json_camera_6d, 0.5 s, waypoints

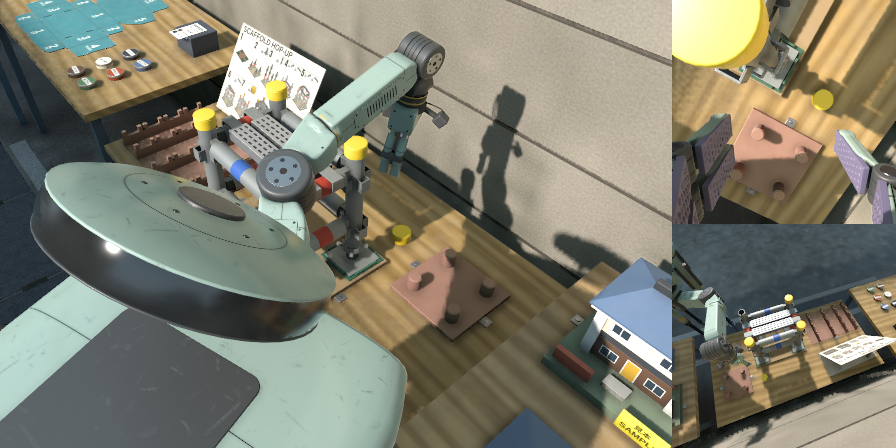R 131 -147 1236, -11 69 71, 38 -64 67, 80. Base. Camera 1770, 0 -72 -69
{"arm": {"position": [0.131, -0.147, 1.236], "rotation": [-0.919, -0.346, 0.189, 0.378, -0.636, 0.673], "gripper": 0.080}, "base": [0.000, 0.000, 0.000]}

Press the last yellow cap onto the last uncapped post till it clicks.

{"arm": {"position": [0.183, -0.048, 1.398], "rotation": [-0.668, -0.674, 0.314, 0.720, -0.480, 0.501], "gripper": 0.080}, "base": [0.000, 0.000, 0.000]}
